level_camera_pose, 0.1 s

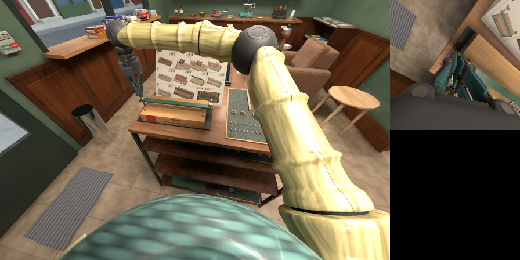R -282 354 590, 0 100 0, 99 0 17, 4. Camera 492, 0 74 67, 100 0 0
R429589397500600500599500517004

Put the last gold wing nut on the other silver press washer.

R430589398500600500599500517000
